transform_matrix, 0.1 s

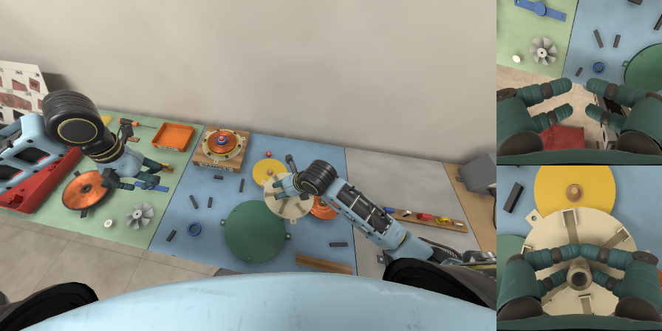R 403 -159 85, 36 12 -93, 32 -95 0, 0, tips 19 -5 109, 19 8 109, -19 21 109, -19 -21 109. L 356 256 251, 0 0 -100, 0 -100 0, 14, tips 19 15 109, 19 -15 109, -19 -15 109, -19 15 109. Base. Head -4 57. Camera 122 -4 672, 54 -4 -84, -6 -100 0
right matrix: 0.876 0.324 0.359 0.403 0.301 -0.946 0.119 -0.159 0.378 0.003 -0.926 0.085; gripper: 0.000; thumb: 0.019 -0.005 0.109; index: 0.019 0.008 0.109; middle: -0.019 0.021 0.109; ring: -0.019 -0.021 0.109
left matrix: 1.000 0.001 -0.003 0.356 0.001 -1.000 -0.001 0.256 -0.003 0.001 -1.000 0.251; gripper: 0.014; thumb: 0.019 0.015 0.109; index: 0.019 -0.015 0.109; middle: -0.019 -0.015 0.109; ring: -0.019 0.015 0.109
base: 0.000 0.000 0.000
head: -0.064 0.995

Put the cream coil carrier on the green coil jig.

right matrix: 0.900 0.249 0.358 0.359 0.231 -0.969 0.091 -0.109 0.369 0.001 -0.929 0.083; thumb: 0.019 -0.004 0.109; index: 0.019 0.006 0.107; middle: -0.019 0.018 0.108; ring: -0.019 -0.018 0.108
left matrix: 1.000 0.001 -0.001 0.356 0.001 -1.000 -0.001 0.256 -0.001 0.001 -1.000 0.251; gripper: 0.015; index: 0.019 -0.016 0.109; middle: -0.019 -0.016 0.109; ring: -0.019 0.016 0.109
head: -0.061 0.996
